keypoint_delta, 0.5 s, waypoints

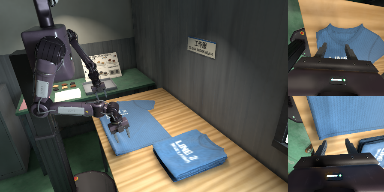R -169 734 955, 16 98 7, 91 -18 37, 60. L -401 735 1524, 16 98 6, 91 -17 37, 60. Base. Camera 842, -3 44 90, 100 6 0

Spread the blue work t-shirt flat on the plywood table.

R566505533490497498483508495 L566505529484506495491496498 B500500500
